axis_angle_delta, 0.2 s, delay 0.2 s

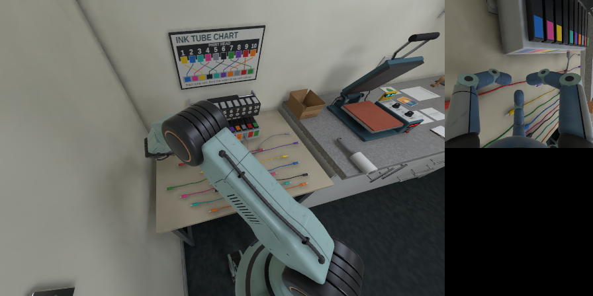R 551 202 921, 37 -59 -72, -55 -76 34, 28, tips 0 -22 133, 19 11 132, -19 11 132. Base. Head -14 52. Camera 43 192 1556, 60 -15 -78, -25 -97 0

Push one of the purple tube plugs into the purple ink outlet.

position: -0.1 -1.8 0.3; rotation: -0.11 -0.09 0.99 17.2; gripper: 2.8; thumb: 0.0 0.0 -0.1; index: 0.0 0.0 0.0; middle: 0.0 0.0 0.0
base: 0.0 0.0 0.0
